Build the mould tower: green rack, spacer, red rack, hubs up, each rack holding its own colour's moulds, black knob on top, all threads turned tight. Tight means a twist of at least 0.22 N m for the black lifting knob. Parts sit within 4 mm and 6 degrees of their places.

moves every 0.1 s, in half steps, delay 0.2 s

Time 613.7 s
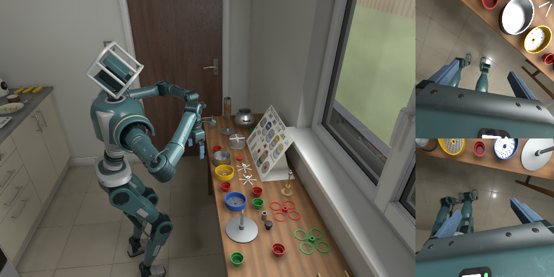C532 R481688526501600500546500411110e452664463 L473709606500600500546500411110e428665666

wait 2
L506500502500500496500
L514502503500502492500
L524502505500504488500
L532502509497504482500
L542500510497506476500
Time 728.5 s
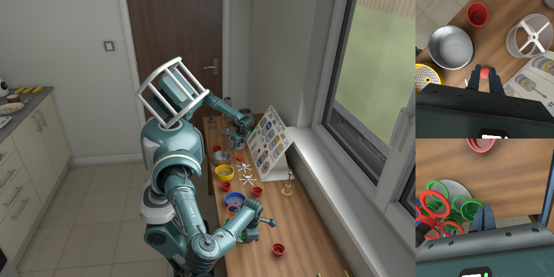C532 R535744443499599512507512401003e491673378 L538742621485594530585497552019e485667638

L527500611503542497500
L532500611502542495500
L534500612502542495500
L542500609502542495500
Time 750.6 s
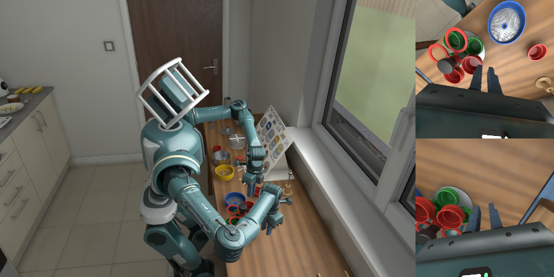C532 R557737454499600502553503415019e518677393 L541724497494599492564510576013e533654577

R538498610504506500500e568506585 L457484602505500497500
R526498614505506502500 L457490602507500497500
R514500617505506502500 L458492603507500497500
R499502617504506500500 L458496603505500497500
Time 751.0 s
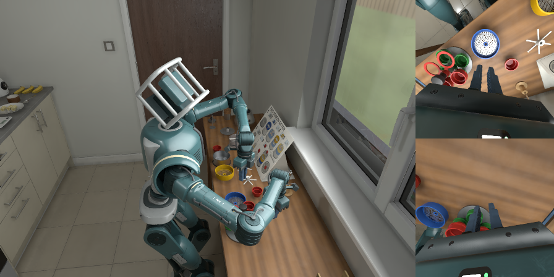C532 R566737477497600505549506413019e532679411 L532719517497600495564506577013e526649596

R489502615504506500500 L459498596505500497500e446492582
R481506617505506502500 L465500578e450492567
R475512613505506502500 L475500556
R476530606505506502500 L487500528
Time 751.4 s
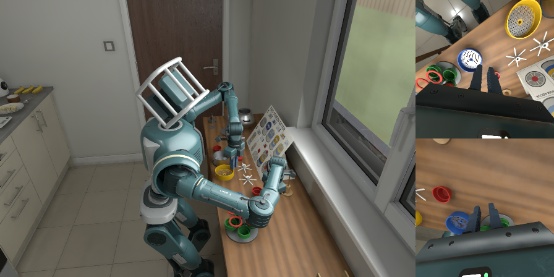C532 R566737501496600508545509411019e540681430 L524718538500600499564501577013e516647613

R478544592504506500500
R486552560503504501500 L500500500
R491550528
R497532508
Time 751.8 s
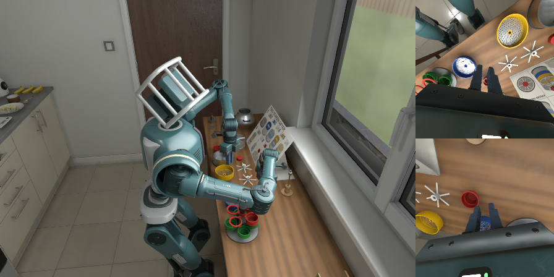C532 R561744522495599511541513410019e542686445 L521718543500600499564501577013e513648617

R499512503
hold
hold
hold
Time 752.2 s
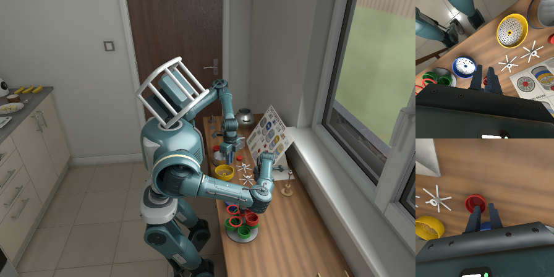C532 R560750524495599512541513410019e542688446 L521718543499600500564501577013e513648616

R503514501
R501528502
R500538504
R500532504
R501520502
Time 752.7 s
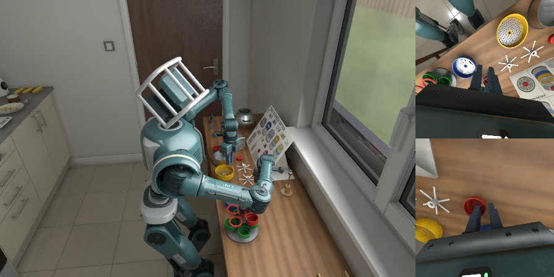C532 R561754525494599512541513410019e541691447 L521718543499600500564501577013e513648616

R500508500
hold
R500500500500500500481
hold
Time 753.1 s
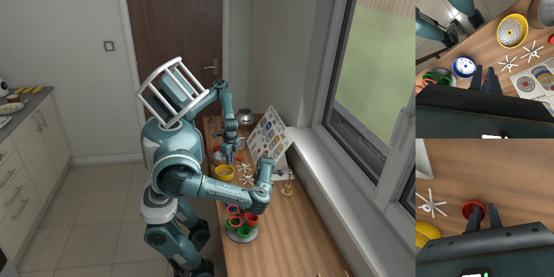C532 R561757525495599512541513410019e540692448 L521718543499600500564501577013e513648616

hold
hold
hold
hold
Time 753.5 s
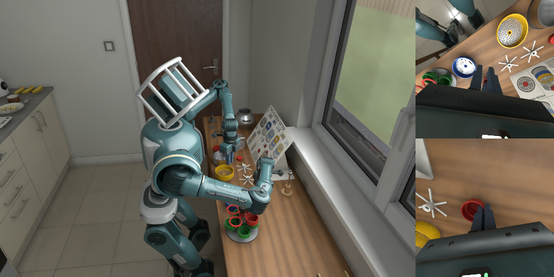C532 R561757525495599512541513410003e541692448 L521718543499600500564501577013e513648616

R500480500
R500456500
R507428501
R516414501
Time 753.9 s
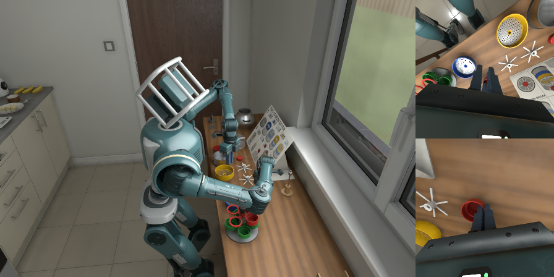C532 R561753525495599512541513410003e541690447 L521718543499600500564501577013e513648616

R535414504
R551426505
R555454505
R548480504
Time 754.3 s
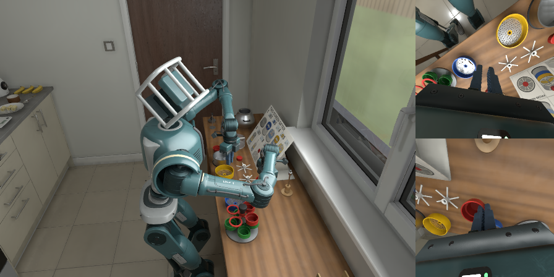C532 R567736526494599512541513410003e544681449 L521718543499600500564501577013e513648616

R529494502
R512498501
hold
hold
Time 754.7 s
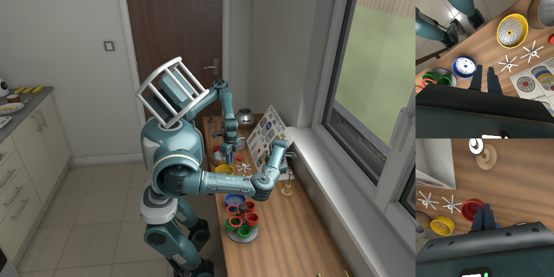C532 R574733526494599512541513410003e544679452 L521718543499600500564501577013e513648616

B499501500
B491503500
B476506501
B461510501
B452513501
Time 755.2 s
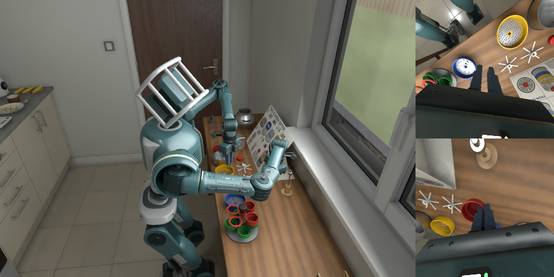C532 R568734527494599512541513410003e540679453 L516719544499600500564501577013e509648617

B450513501
B456512502
B469508501
B486504500
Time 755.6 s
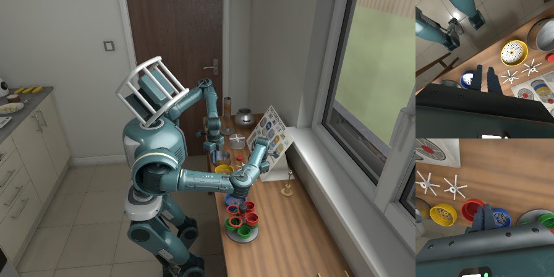C532 R547733531495599512542513410003e520679457 L495718548500600500564500577013e488648621

hold
hold
hold
hold
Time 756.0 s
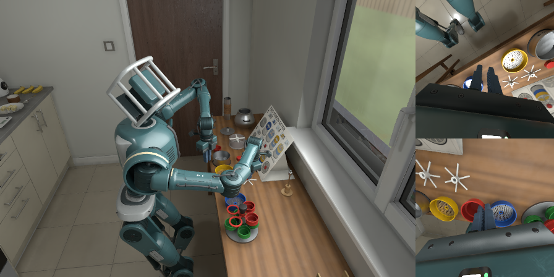C532 R546733531494599512541513410003e516679457 L494718548499600500564501577013e484648622

hold
hold
R493488490500502500500 L501506522500512500506
R481476478500506500500 L501514546502524499500
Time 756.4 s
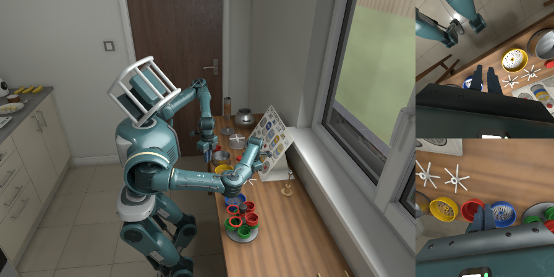C532 R546733531494599512541513410003e517679457 L494718548499600500564501577013e485648622

R461474454500520500500 L504524575503542497500
R445484433500534500500 L508530593502556495500
R434494418500542500500 L508534604502566495500
R430498415499544503500 L509534606504568494500e398530564
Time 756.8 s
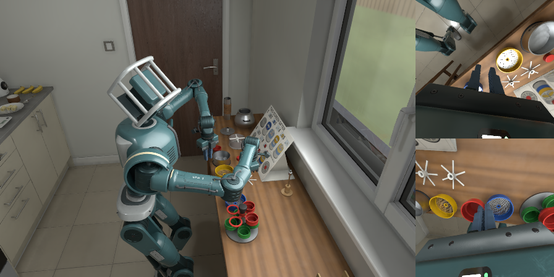C532 R539729523497599513529513405003e516678445 L495723562502600500582499557019e473653633

R433500412499546503500 L509534606504570494500
R438500407499546503500 L510534608502570495500
R445500404499546503500 L510536608502570495500
R452500399498546501500 L512538607501570493500
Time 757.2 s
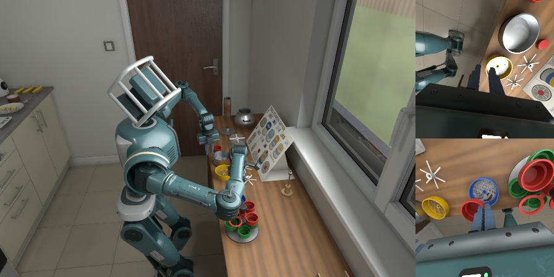C532 R526728505500599513498513401003e510679424 L497730584506600500599494512019e451660644

R462500397498546501500 L510538603499570494500
R469500393500546500500 L509536606499568494500
R479500391501546502500 L509534610500560496500
R484502388499546503500 L510532614500550496500
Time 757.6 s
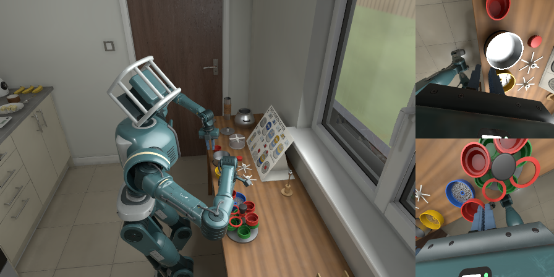C532 R517728484505599512466513407003e496678404 L499738605509599495593489464019e432666648

R491502390498544501500 L511528610501532497500
R494500395498538501500 L510528603
R498500415498526501500 L509530577
R500500438500512500500 L505532550
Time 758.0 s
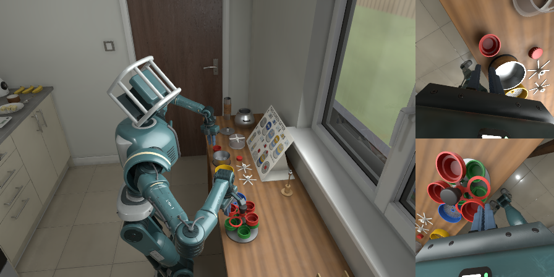C532 R515728459508599510437513423003e477674388 L501745630510599492582487444019e425667648

R501502469 L504522523
R500500487
hold
hold
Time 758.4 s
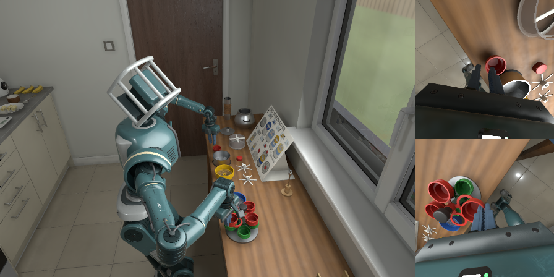C532 R515728453508599510435513425003e469672385 L502748635510599493582487443019e426667648

hold
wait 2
L502498499
hold
L502500499
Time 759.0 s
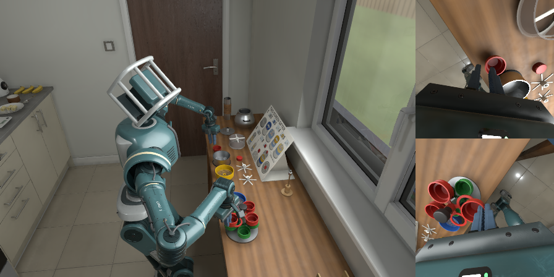C532 R515728453508599510435513425003e469672385 L502748635510599493582488443019e426667648

hold
hold
R509500516 L504514498
R520502528 L507530497
R526506532 L507538497
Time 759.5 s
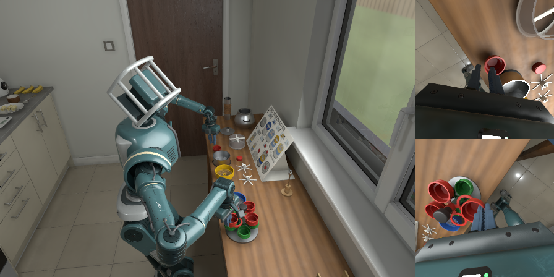C532 R515728454508599510435513425003e470672385 L503749634510599493582487443019e427667648

R524510529 L505536498
R515514519 L502522499
R507520510
R501524502 L500500500
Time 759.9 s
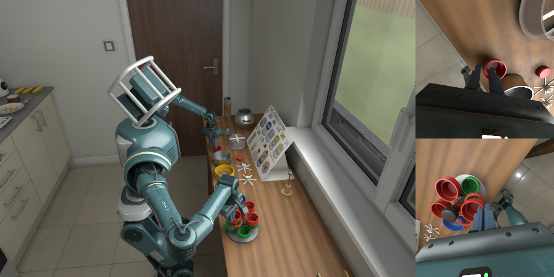C532 R520730459508599510435513425003e478675389 L504756634510599493582488444019e431668648

R500524500
R500522500
R500522500
R500514500
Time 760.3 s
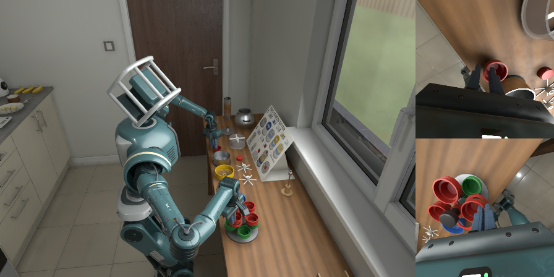C532 R520735460508599510435513425003e478677390 L504756634510599493582488444019e431668648

hold
R500500500500500500510 L500500500500500500481
hold
hold
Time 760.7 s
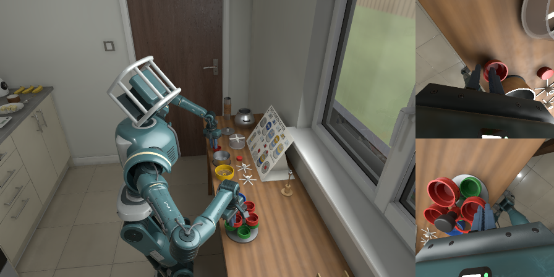C532 R520737460508599510435513425007e478677390 L504756634510599493582487444013e431668648

hold
hold
hold
R501480497 L499476498
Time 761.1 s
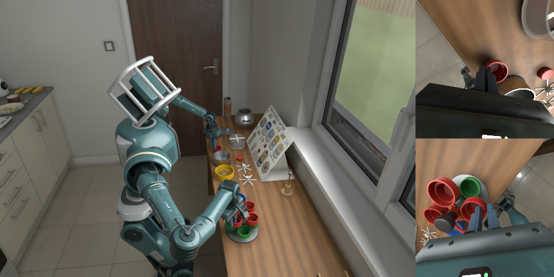C532 R520737460508599510435513425013e478677390 L504756634510599493582488444003e431668648

R508462494 L501452493
R535458484496500502500 L503426477
R570464475494500505500e532486516 L504414456500502500500
R592476471492500506500 L506420427498502501500
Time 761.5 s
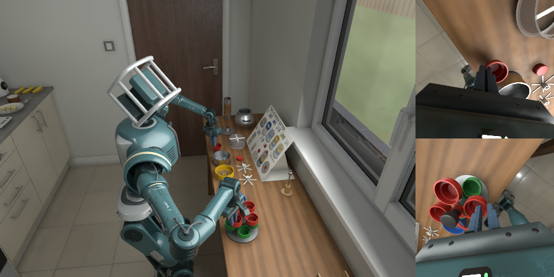C532 R523731458508599509435512425013e479675390 L504747632511599493582487443003e428667648

R599486470490500507500 L507438404
R599492470490500507500 L507452389498502501500
R595496472492500506500 L507462387500504500500
R580498477493500503500e530502526 L505472386e566478494
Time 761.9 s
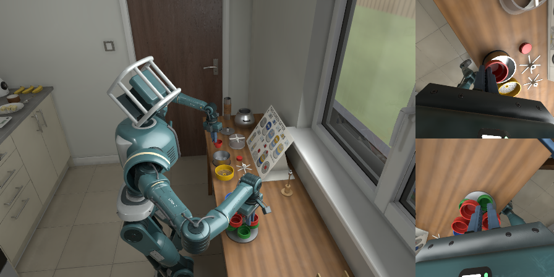C532 R542727452502600503435504424013e489674396 L505733614510599492581487442003e431666648

R556500483e527496525 L506480387500502500500
R531500490 L506484387
L505490386498502501500
L506494383
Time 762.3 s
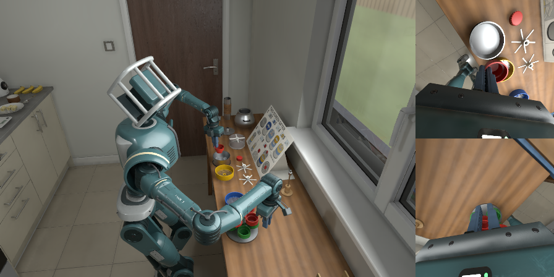C532 R555727448500600500435500424013e495674402 L506728591510599493580488441003e447661646

L506496383500502500500
L506498383499502498500e610480438
L505500381497502499500e605482432
L506500383497502499500e600486421
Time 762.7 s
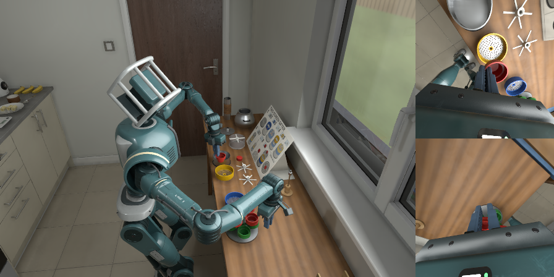C532 R555727448501600500435500424013e495674402 L507727566510599493579488440003e469657636

L506500383
L508498382500502500500
L506498383
L505500381498504501500
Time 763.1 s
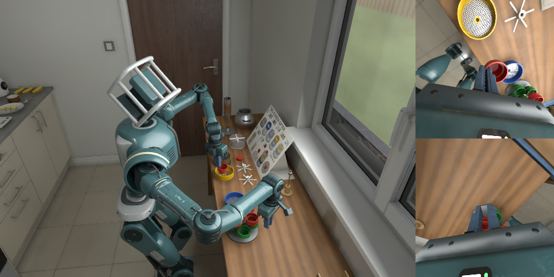C532 R555727448501600500435500424013e495674402 L508727542509599493578488439003e489655618

L505500381e557500393
L507500380e547496386
L508498382499502498500e537502389
L507498385e527506386
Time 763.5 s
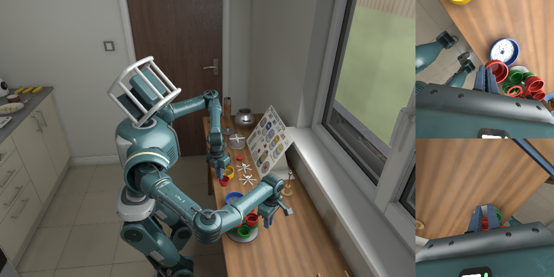C532 R555727448501600500435500424013e495674402 L509727518509599493577489438003e502655595

L506500392499502498500
L503500411
L502500433
L502500466
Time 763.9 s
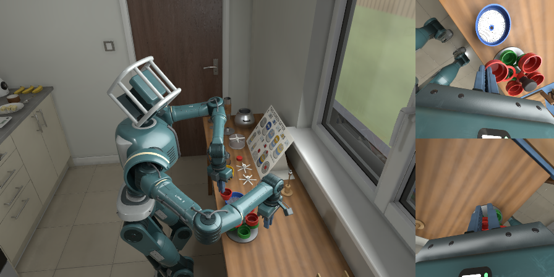C532 R555727448501600500435500424013e495674402 L510727495509599493576488437003e506657573

L501500488
hold
hold
hold
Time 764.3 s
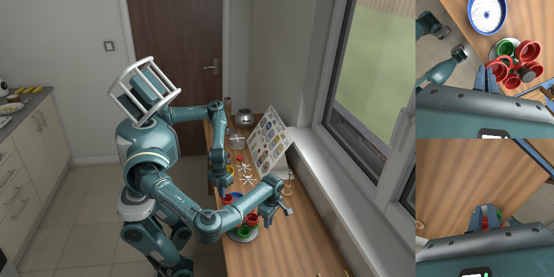C532 R555727448501600500435500424013e495674402 L510727491509599492576488437003e506657569

hold
hold
L501500502
hold
L503500501
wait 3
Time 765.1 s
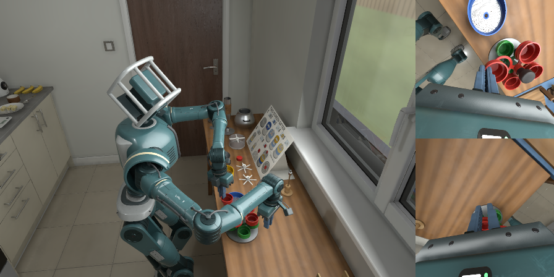C532 R555727448501600500435500424013e495674402 L510727491510599492576488437003e506657569

L511500491
L524502480
L532506474
L530510475
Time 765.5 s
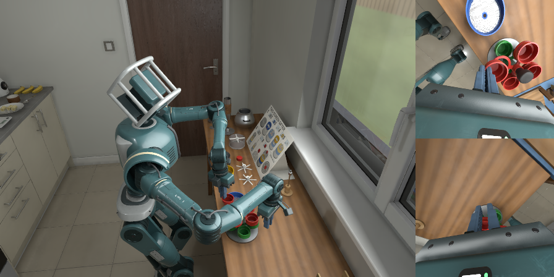C532 R555727448501600500435500424013e495674402 L514728488509599492576488437003e506658567

L518514483
L507520492
L502522499
L500524500
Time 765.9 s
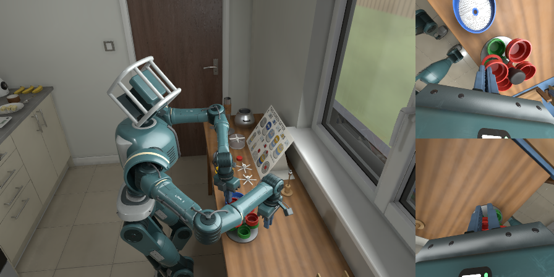C532 R555727448501600500435500424013e495674402 L517730485509599492576488437003e506661563

L500524500
L500522500500500500510
L500514500
hold
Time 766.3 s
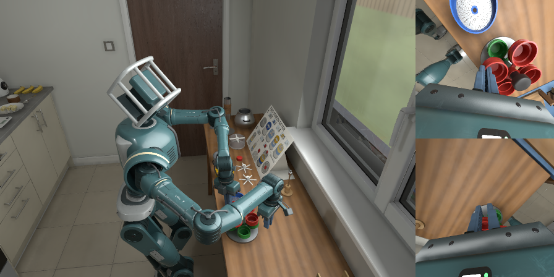C532 R555727448501600500435500424013e495674402 L517735486509599492576488437005e506663563

hold
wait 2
R500500500500500500540 L498482501
R500500500500500500540 L495464504
R500500500500500500540 L484444514
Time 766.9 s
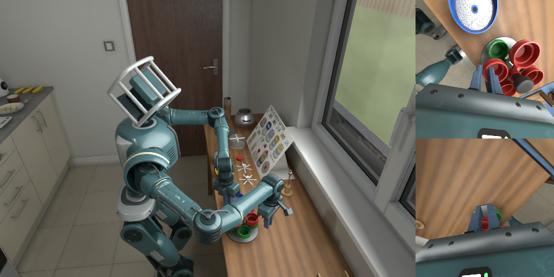C532 R555727448501600500435500424013e495674402 L517736485510599492576488437013e506663563

R500500500500500500536 L468440526501500502540
L453446541500500500540
L438460552500500500540
L434474557500500500537
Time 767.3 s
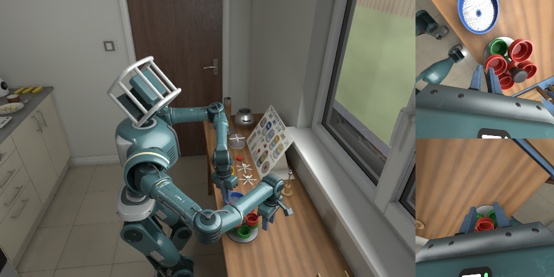C532 R555727448501600500435500424047e495674402 L512725489509599492576488437019e506656569

L435486554
L447494544
L463498530
L481500515
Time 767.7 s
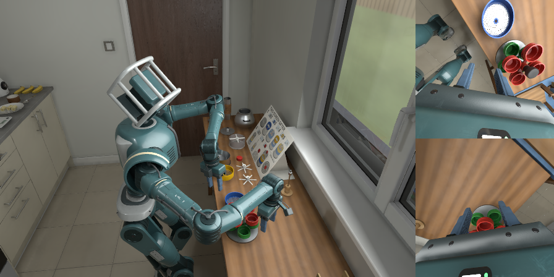C532 R555727448501600500435500424060e495674402 L499720501510599492576487437055e505652579

L492502506
hold
hold
hold
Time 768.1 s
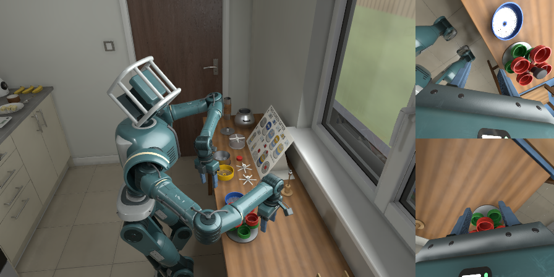C532 R555727448501600500435500424060e495674402 L496720504510599492576488437060e505651581

hold
hold
L499500498
hold
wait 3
